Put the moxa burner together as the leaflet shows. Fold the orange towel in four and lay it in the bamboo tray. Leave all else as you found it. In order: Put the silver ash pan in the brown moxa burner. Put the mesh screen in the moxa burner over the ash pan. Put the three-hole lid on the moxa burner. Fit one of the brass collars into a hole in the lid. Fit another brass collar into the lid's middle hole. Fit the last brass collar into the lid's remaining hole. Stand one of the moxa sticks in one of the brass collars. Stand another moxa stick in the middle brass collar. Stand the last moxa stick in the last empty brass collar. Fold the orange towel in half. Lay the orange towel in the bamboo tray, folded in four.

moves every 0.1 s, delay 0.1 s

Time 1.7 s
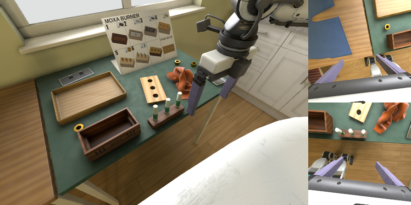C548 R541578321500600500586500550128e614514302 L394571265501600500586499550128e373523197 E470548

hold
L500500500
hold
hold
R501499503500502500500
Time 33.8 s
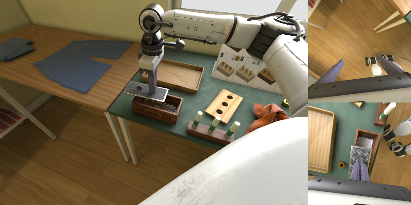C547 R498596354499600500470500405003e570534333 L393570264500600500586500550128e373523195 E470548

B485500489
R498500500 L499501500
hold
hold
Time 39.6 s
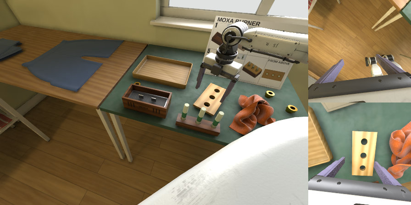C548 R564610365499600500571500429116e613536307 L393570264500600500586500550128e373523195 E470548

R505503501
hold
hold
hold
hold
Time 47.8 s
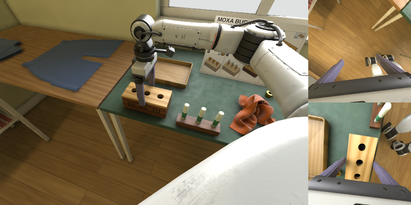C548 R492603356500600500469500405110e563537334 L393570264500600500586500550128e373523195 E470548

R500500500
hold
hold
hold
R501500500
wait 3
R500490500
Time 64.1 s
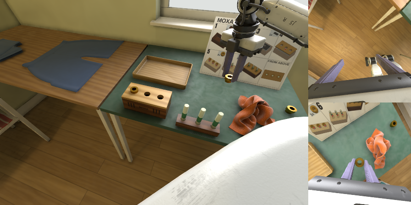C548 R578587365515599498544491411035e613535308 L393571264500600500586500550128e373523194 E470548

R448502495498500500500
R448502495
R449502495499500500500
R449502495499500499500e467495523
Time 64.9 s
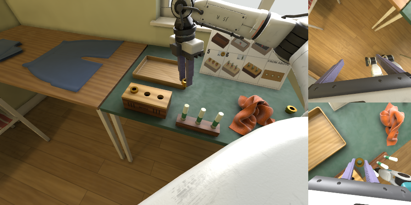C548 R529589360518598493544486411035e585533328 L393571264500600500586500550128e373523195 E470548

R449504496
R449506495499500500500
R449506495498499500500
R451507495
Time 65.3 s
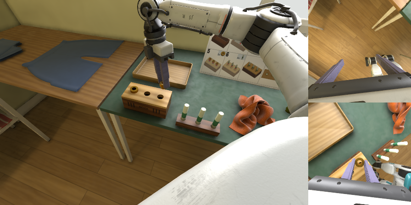C548 R506590358519598491544484412035e565530334 L393571264500600500586500550128e373523195 E470548

R457509496500500500500
R474510498
R492511499
R500507500500500501500
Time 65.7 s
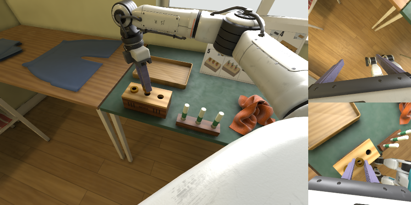C548 R492594356519598490544483412035e548531334 L393571264500600500586500550128e373523195 E470548

hold
hold
R501500500
R501501500
R500503500
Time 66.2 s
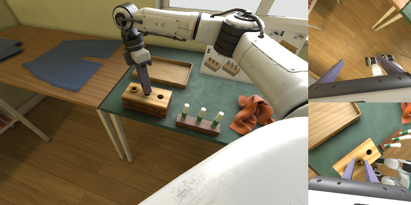C548 R492595356519598490544483412035e549532334 L393571264500600500586500550128e373523195 E470548

R500505500
R499505501
R499504502501500500500
R500504501505500503500
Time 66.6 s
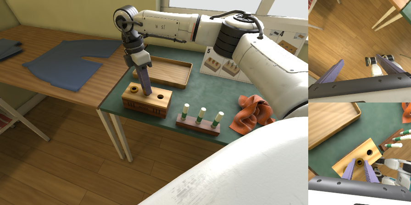C548 R492597357519598490544483412035e548533334 L393571264500600500586500550128e373523195 E470548

R501504499510500505500
R501504498510500505500
R500504498508500504500
R500504499
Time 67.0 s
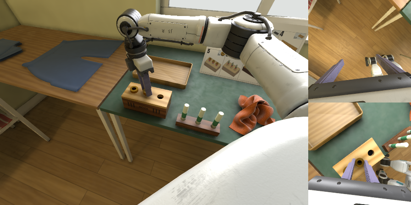C548 R492599357513599502545496411035e555533335 L393571264500600500586500550128e373523195 E470548

R500503500
R500502500
hold
hold
R500501500500500500519
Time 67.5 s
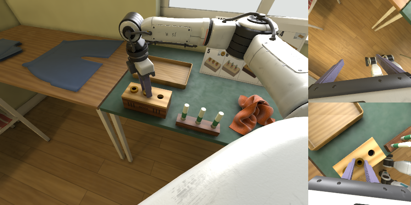C548 R492600356511599506545500411035e557534335 L393571264500600500586500550128e373523195 E470548

hold
hold
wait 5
R500499500
R500497500
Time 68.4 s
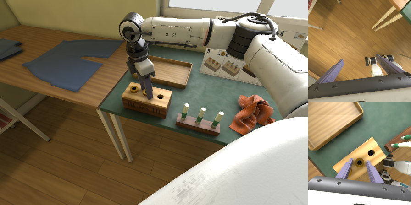C548 R492600356511599506545500411054e557534335 L393571264500600500586500550128e373523195 E470548

R500491500
R500483500
R512481499500501501500
R533486498500504501500
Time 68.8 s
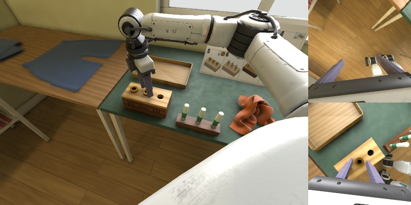C548 R492596356511599506545500411054e557532335 L393571264500600500586500550128e373523195 E470548

R548492497500507501500
R552494497500507501500
R552495497499507501500
R552496497499507501500
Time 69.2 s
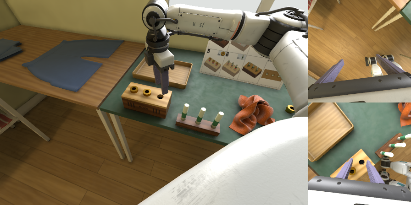C548 R510592355510599505537501407054e575531332 L393571264500600500586500550128e373523194 E470548

R552497497499507500500e545498479
R552498497499506500500
R551498497500506501500
R552499497500507501500
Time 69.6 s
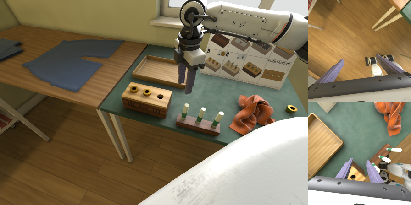C548 R530590354509600504529501404054e596531322 L393571264500600500586500550128e373523194 E470548

R552499497499507500500
R552500497499507500500
R552500497500507500500
R552499497500507500500
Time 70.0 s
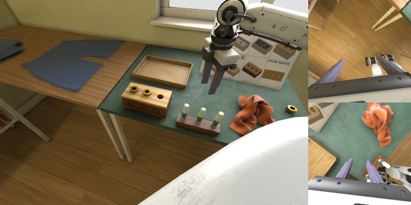C548 R556590353507600503517501402054e612533308 L393571264500600500586500550128e373523194 E470548

R551499497500507501500
R552500497500506501500
R552500497500506500500
R552500498499507500500
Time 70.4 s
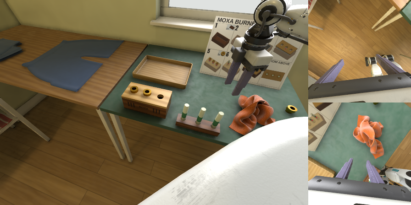C548 R579590351505600502507502400054e623534293 L393571264500600500586500550128e373523194 E470548

R552500498499507501500e510505475 Le500499500
R552501497500507501500
R551501497500507500500
R551501497500507500500
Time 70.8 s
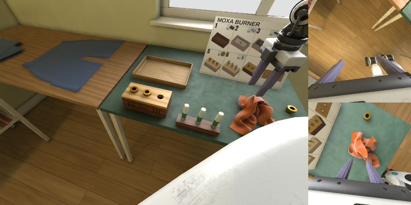C548 R602590350503600501497501400054e628536281 L393571264500600500586500550128e373523194 E470548

R552502498500507500500
R552503497500507500500e502504490
R552503497500507500500
R551504498500507501500
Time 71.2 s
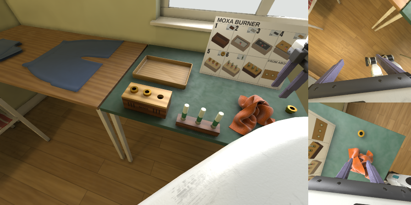C548 R625591349502600500486501401054e630536275 L393571264500600500586500550128e373523194 E470548

R545512498501506500500
R532524499501505500500
R523532499500505500500
R520534500500505500500e499504504
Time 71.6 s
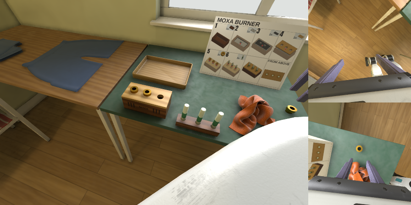C548 R644597348500600500477500403054e630536274 L393571264500600500586500550128e373523194 E470548

R519531500500505500500e498505503
R515526500501504500500e499504504
R510517500501503500500
hold
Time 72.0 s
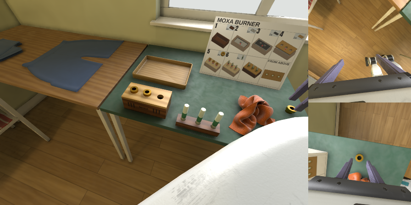C548 R652611348500600500470500405054e629538276 L393571264500600500586500550128e373523194 E470548

R501501500
hold
hold
R500510500
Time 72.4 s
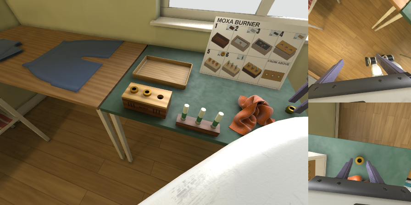C548 R653613348500600501468500405054e629538277 L393571264500600500586500550128e373523194 E470548

R501519500
R501515500
hold
hold
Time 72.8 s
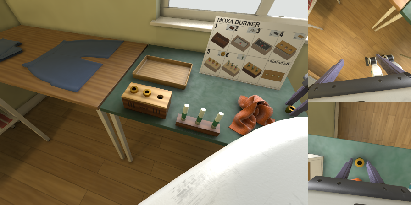C548 R654618348500600500468500405054e629538277 L393571264500600500586500550128e373523194 E470548

hold
R501500500500500500473
hold
hold
hold
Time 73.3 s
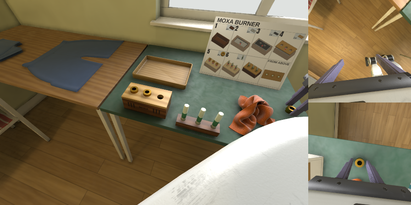C548 R654618348500600501468500405042e629538277 L393571264500600500586500550128e373523194 E470548

hold
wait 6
R499498500
R499496500
R500492500
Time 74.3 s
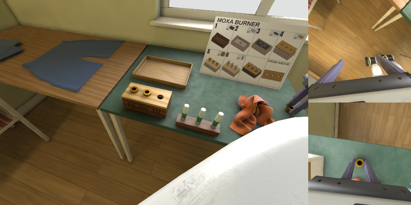C548 R654617348500600501469501405035e629538277 L393571264500600500586500550128e373523194 E470548

R499486500
R493476500499500500500
R486467500
R483463500498500500500e500499497
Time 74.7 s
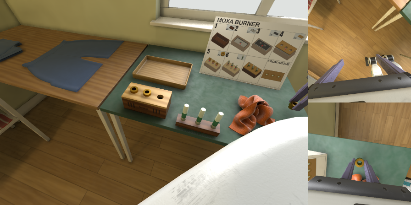C548 R652609348500600500469500405035e629537276 L393571264500600500586500550128e373523194 E470548

R483462500e500501502
R483462501498500501500
R481465500
R468477501498500501500
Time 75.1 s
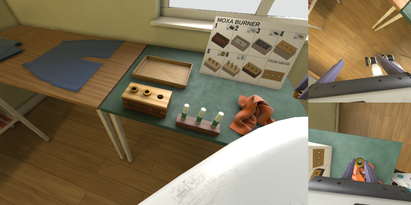C548 R644592348499600498468498405035e629536276 L393571264500600500586500550128e373523194 E470548

R454489502
R448496502498500501500
R447497501e498501506
R448498501498500502500e497502510
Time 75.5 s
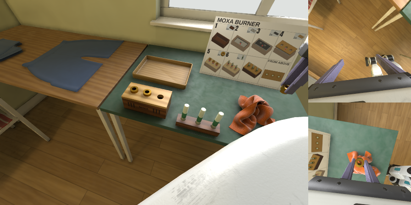C548 R624587348499600496468496405035e629535277 L393571264500600500586500550128e373523194 E470548

R447499502e496500513
R447499502498500501500e494499517
R447499502498500501500e493499519
R448500502
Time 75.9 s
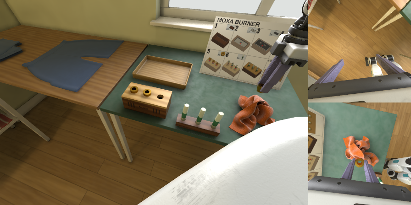C548 R601586349498600493468493405035e627535283 L393571264500600500586500550128e373523195 E470548

R448500501498500501500
R448500501
R448501502499500502500
R448502502499500502500
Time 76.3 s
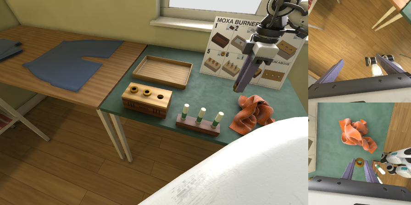C548 R581586349498600491468491406035e623534294 L393571264500600500586500550128e373523194 E470548

R448502502498500501500
R448502502498500501500
R448503502
R448503501499500501500
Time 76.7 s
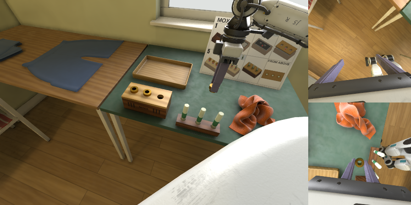C548 R555588350497599488468488406035e614533307 L393571264500600500586500550128e373523194 E470548

R448503502499500501500e470495527
R448504502499500501500
R448505502499500502500
R449507501
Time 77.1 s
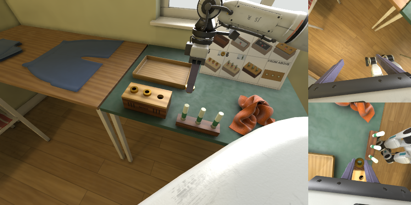C548 R534589351496599487469486406035e600532320 L393571264500600500586500550128e373523194 E470548

R449507502499500501500
R452508502498500501500
R457509501
R475510501
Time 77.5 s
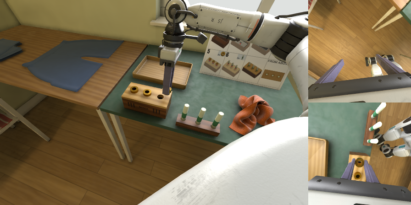C548 R510593351495598484469483407035e583532329 L393571264500600500586500550128e373523194 E470548

R492510500
R500506500
hold
hold
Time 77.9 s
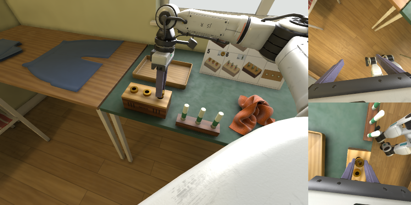C548 R505596352494599484469483406035e577534331 L393571264500600500586500550128e373523194 E470548

hold
R501503501
R502505501
R502505502
R501504502501500500500
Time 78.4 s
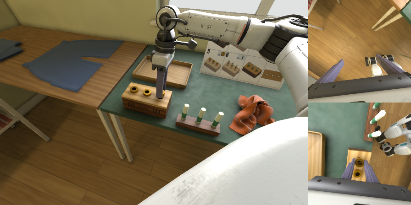C548 R506597352494599484469483406035e578534331 L393571264500600500586500550128e373523194 E470548

R499504501505500498500
R499504499510500497500
R499504498511500496500
R500504499509500497500e499495500
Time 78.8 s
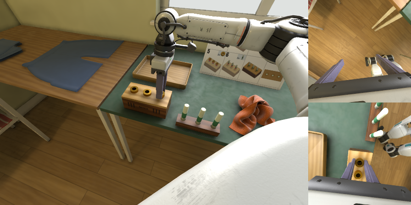C548 R506599352497600492469491405035e578534331 L393571264500600500586500550128e373523194 E470548

R500504500
R500503500501500500500
hold
hold
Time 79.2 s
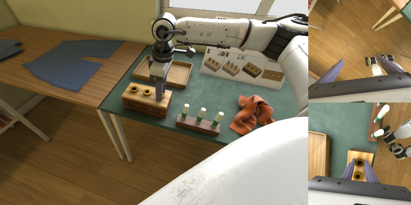C548 R506601352499600500468500405035e578533331 L393571264500600500586500550128e373523194 E470548

R500501499500500500519
hold
hold
hold
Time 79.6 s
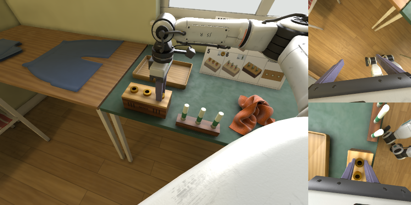C548 R506601352499600501469500405035e578533331 L393571264500600500586500550128e373523195 E470548

hold
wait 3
R500499501
R500498501
R500495500
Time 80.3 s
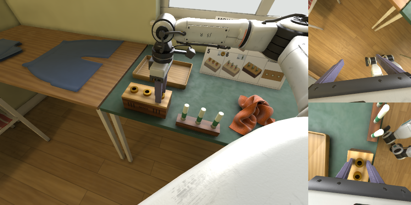C548 R506601352499600500468500405054e578533331 L393571264500600500586500550128e373523194 E470548

R500487499
R502481498
R511478490
R522478481
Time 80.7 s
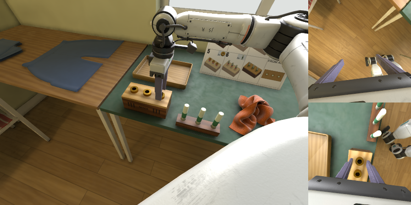C548 R506597352499600501468500405054e579531331 L393571264500600500586500550128e373523194 E470548

R529482475
R530487474
R530492474499500499500
R529497474
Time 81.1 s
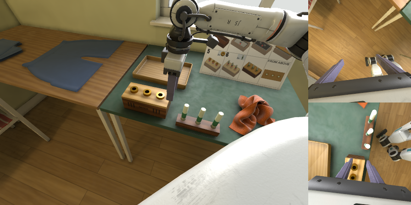C548 R517588342499600501468501405054e591530325 L393571264500600500586500550128e373523194 E470548

R525504478
R519509483
R510507491
hold
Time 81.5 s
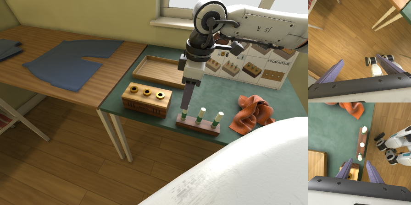C548 R528589332499600501469500405054e602531318 L393571264500600500586500550128e373523194 E470548

hold
hold
hold
R500510501500500500484
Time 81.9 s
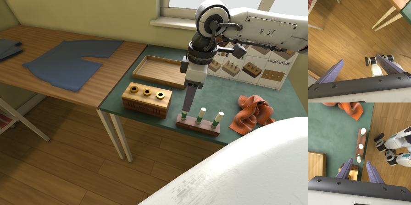C548 R529589332500600500468500405054e602531318 L393571264500600500586500550128e373523194 E470548

R500519501
R500521501
R501518501
R500511501
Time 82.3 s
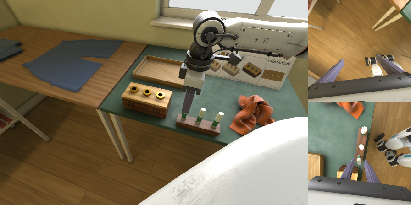C548 R529596332500600500468500405038e603533318 L393571264500600500586500550128e373523194 E470548

hold
R500500500
hold
R500500500500500500475
R500500500
hold
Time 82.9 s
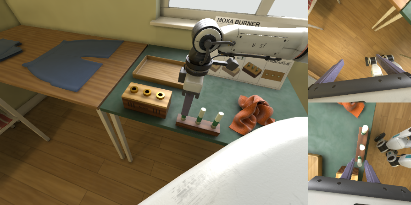C548 R529599332500600500468500405038e603534317 L393571264500600500586500550128e373523194 E470548

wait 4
R500500500500500500494
hold
hold
hold
R500498500
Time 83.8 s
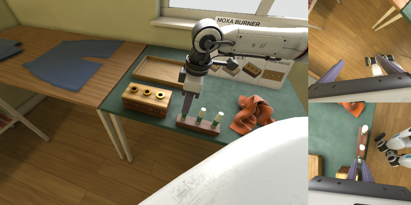C548 R529599332500600500468500405017e603534317 L393571264500600500586500550128e373523194 E470548

R500493500
R500478500e498490500
R497463502
R486458508
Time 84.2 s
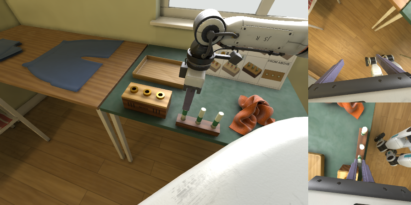C548 R529594332500600500468500405017e603532317 L393571264500600500586500550128e373523194 E470548

R474460514
R466464518
R463468520
R460478523
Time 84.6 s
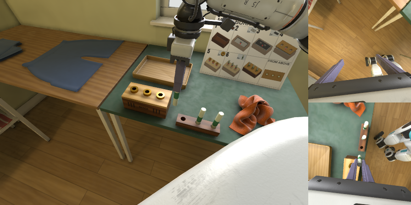C548 R517575339500600500468500405017e591526325 L393571264500600500586500550128e373523194 E470548

R456488525
R454496526
R453500526e453492509
R454504526
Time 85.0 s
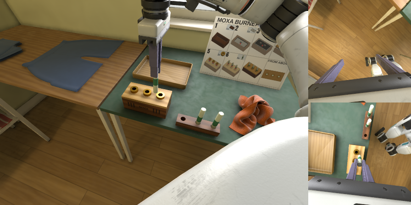C548 R500569348500600499468499405017e571521332 L393571264500600500586500550128e373523195 E470548

R455508526
R462514523
R471517517
R485512510
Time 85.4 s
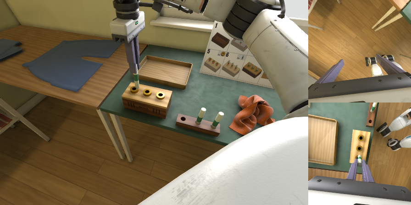C548 R480573359500600499468499405017e550520333 L393571264500600500586500550128e373523194 E470548

R496505504
hold
hold
R500503501
